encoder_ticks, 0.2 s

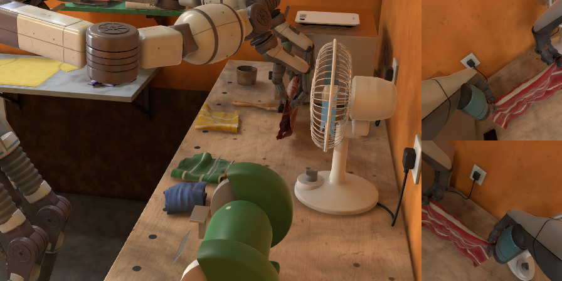R joints 107 24 -87 82 53 -70 60, 886 11 1011, -1 0 -100, 100 7 -1, 0, tips 23 51 151, 30 69 153, 6 68 153. L joints 97 44 -72 87 56 -66 40, 890 225 1012, 1 -1 -100, -100 8 -1, 0, tips 22 -52 152, 30 -70 154, 6 -67 153. Torso joints 478. Base. Camera 956 -1598 1614, -16 89 -42, 98 18 1
3265,2322,1063,2985,2653,1253,2729,0,23,51,151,30,69,153,6,68,153,3157,2548,1225,3038,2682,1300,2507,0,22,-52,152,30,-70,154,6,-67,153,478,0,0,2048

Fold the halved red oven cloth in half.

3270,2321,1061,2982,2655,1254,2728,0,23,57,149,30,63,151,6,66,152,3160,2546,1227,3034,2683,1299,2504,0,23,-61,149,29,-62,152,6,-66,152,478,0,0,2048
